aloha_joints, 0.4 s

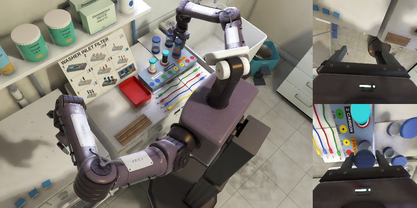R joints 101 59 -126 62 -67 20 17, 521 -509 147, 2 6 -100, 98 -20 1, 65. L joints -23 128 21 109 -72 30 129, 438 367 326, 0 0 -100, 0 -100 0, 110. Torso joints 852. Base. Camera -34 510 1320, 28 -43 -86, -79 -61 5
[-0.394, 2.225, 0.372, 1.907, -1.250, 0.522, 2.247, 1.00, 1.758, 1.022, -2.193, 1.083, -1.172, 0.355, 0.300, 0.59, 0.852, 0.000, 0.000, 0.000]

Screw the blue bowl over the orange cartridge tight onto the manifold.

[-0.394, 2.225, 0.372, 1.908, -1.250, 0.522, 2.247, 1.00, 1.768, 1.009, -2.203, 1.106, -1.187, 0.301, 0.311, 0.36, 0.852, 0.000, 0.000, 0.000]
